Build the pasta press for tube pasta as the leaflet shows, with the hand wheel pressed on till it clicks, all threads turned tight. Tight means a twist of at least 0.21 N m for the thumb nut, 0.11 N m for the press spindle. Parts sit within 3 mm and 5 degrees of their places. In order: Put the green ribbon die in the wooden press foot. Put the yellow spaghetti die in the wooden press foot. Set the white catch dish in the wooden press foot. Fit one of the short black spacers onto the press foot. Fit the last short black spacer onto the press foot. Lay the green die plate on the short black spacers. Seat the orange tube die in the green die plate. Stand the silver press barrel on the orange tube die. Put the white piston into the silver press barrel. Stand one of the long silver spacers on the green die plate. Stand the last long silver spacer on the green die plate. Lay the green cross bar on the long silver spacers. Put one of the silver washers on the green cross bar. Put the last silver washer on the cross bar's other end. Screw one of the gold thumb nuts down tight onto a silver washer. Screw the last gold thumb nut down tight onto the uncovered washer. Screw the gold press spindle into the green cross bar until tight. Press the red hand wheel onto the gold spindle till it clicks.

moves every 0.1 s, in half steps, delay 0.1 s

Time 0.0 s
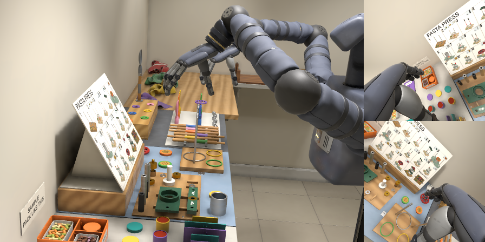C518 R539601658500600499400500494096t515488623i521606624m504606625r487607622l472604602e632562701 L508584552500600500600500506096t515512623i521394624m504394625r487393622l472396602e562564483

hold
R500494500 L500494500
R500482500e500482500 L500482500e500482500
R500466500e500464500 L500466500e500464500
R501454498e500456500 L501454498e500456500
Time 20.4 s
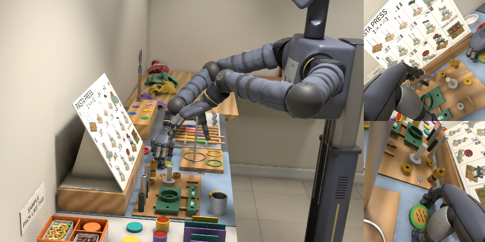C518 R493683657500600499456499410050t515511624i524577626m506574625r490540566l478539559e539612747 L513636604500600500600500494096t515512623i521394624m504394625r487393622l472396602e581582534

Ri500494500m500501500
Ri500498500m500499500
Rt500507500i499497499m500496499r500500499
Rt501512500i499495499m500494499r500500497l501501498
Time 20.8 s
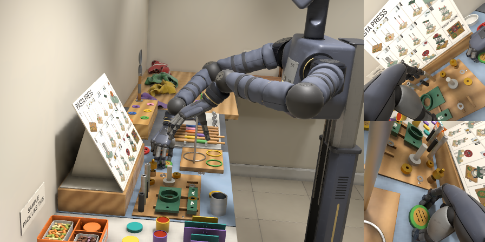C518 R493683657499600499456498410048t515510624i524574626m506573626r490540566l478539559e539612747 L513636604500600500600500494096t515512623i521394624m504394625r487393622l472396602e581582534

Rt501515499i499494499
R500496503t501513499m500495499r500500497l501501497
R500478500t501514498i499493498m500494498r500500497
R500448500499500502500i499492499m500493498r500500497l500500498
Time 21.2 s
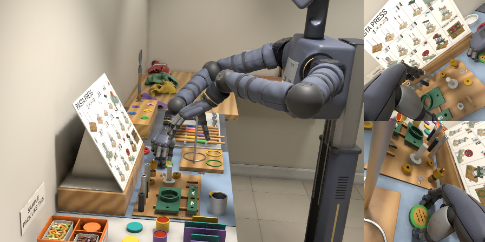C518 R494682658500600499456499410046t515512624i524573626m506572626r490540563l479540556e539612748 L513636604500600500600500494096t515512623i521394624m504394625r487393622l472396602e581582534

R503420502r500500497l500500498
R508404506
R516398509500502500500r500501497l500501498e495446529
R525400517500504500500e500444536
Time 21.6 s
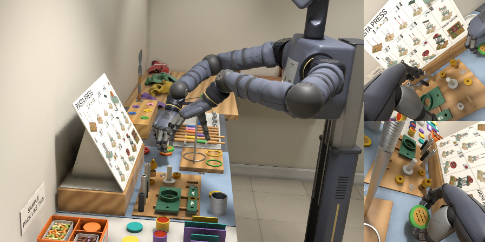C518 R495664658499600499456498410045t515512624i524573626m506572625r490540560l479540554e538605752 L513636604500600500600500494096t515512623i521394624m504394625r487393622l472396602e581582534

R536404522501506498500
R548412529501508498500t501514499r500501498l500501498
R559420535500510500500
R571434539500508500500
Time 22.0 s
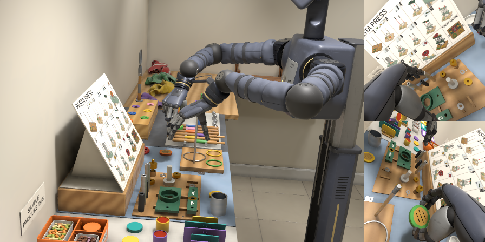C518 R503644664499600499451498413045t515512624i524573626m506572625r490541557l478542552e540594761 L512636604500600500600500494096t515512623i521394624m504394625r487393622l472396602e581582534

R580448541500508497500i500493498r499501499
R588468540500508497500e535478547
R594486535501508498500
R597512521501508498500
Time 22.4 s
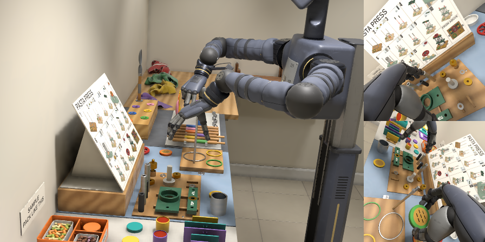C518 R521634673499600499446498416045t515512624i524572625m506572625r490542556l478542551e547588772 L512636604500600500600500494096t515512623i521394624m504394625r487393622l472396602e581582534

R592540502501508498500
R573562480501508498500
R548576461500508500500
R526586449500508500500
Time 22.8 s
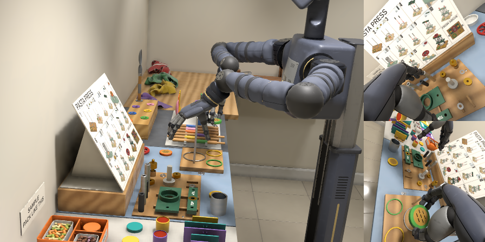C518 R539644672499600499440499420045t515512624i525572625m507572625r490542556l478542551e550594774 L513636604500600500600500494096t515512623i521394624m504394625r487393622l472396602e581582534

R509590446500508500500e478568440
R499588452500506500500
R495586461500506500500
R495576474500506500500
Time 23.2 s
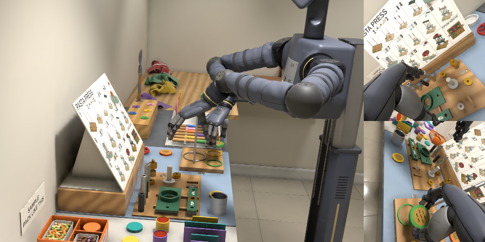C518 R541664661499600500436499423045t515512624i525572625m507572625r490542556l478542551e545609762 L512636604500600500600500494096t515512623i521394624m504394625r487393622l472396602e581582534

R497556488
R498532496
R500512500
hold
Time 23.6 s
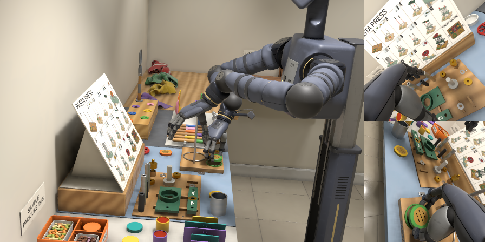C518 R540674658499600500434499425045t515512624i525572625m507572625r490542556l478542551e547618757 L513636604500600500600500494096t515512623i521394624m504394625r487393622l472396602e581582534

hold
R496500499498500499500
R492502497
R494506498
R498510499
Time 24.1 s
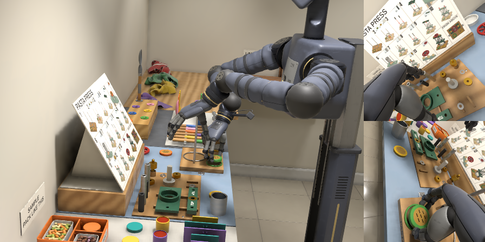C518 R540675658499600499434499425045t515512624i525572625m507572625r490542556l478542551e547618757 L513636604500600500600500494096t515512623i521394624m504394625r487393622l472396602e581582534

R501514498
R501514498e498500496
Re497498498
hold
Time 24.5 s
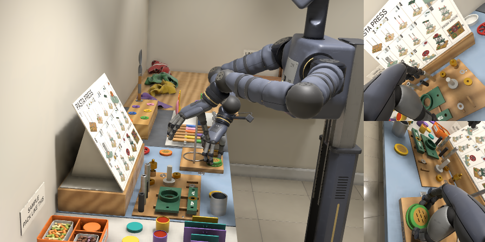C518 R540677657499600499434499425045t515512624i525572625m506572625r490542556l478542551e547619757 L513636604500600500600500494096t515512623i521394624m504394625r487393622l472396602e581582534

hold
R499502502501500498500
hold
hold
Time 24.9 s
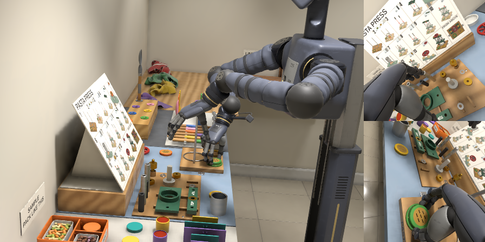C518 R540677657499600499435499424045t515512624i525572625m507571625r490542556l478542551e547619757 L513636604500600500600500494096t515512623i521394624m504394625r487393622l472396602e581582534

hold
Lr500502500
Li501500500m501500500r500520501l501508504
Li502500500r501552487l503537506
Li502500500m502500500r502561457l507561486
Lr502540448l506552460
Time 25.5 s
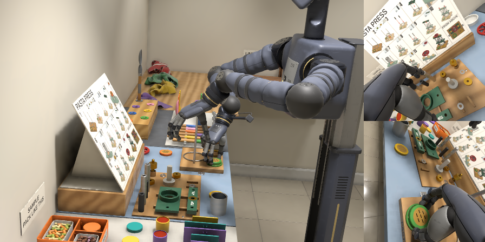C518 R539677657499600499435499424045t515511624i525572625m507571625r490542556l478542551e547619757 L513636604500600500600500494096t515512623i523395624m505394625r488435615l474423609e581582534

Lr502512463l504525456
Lr501501488l500503475
Lr500500498l500500492
Rt502511499i499496499m499496499 L502502501t500496501i500507501m500504500r500500497l500499495
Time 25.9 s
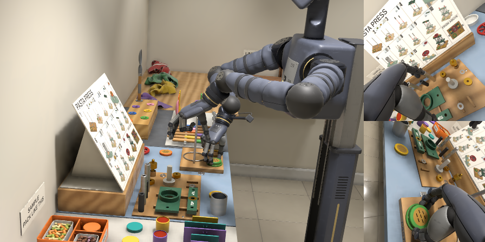C518 R539677657499600499435499424045t515511624i525572625m507571625r490542556l478542551e547619757 L513636604500600500600500494096t515512623i523394624m506394625r490460569l479462564e581582534

Rt501504500i500499500m500499500 L511510499t500488501i500515501m500512500
Rt500499500i500501500m500501500 L523524493500498500500i501514500m500512500
R500500500t499498500i500502500m500502500 L539540489500496500500t500487500i501510500m500512500
R500496500t499497500i500503500m500504500 L554554486500494500500t500495500m500505500
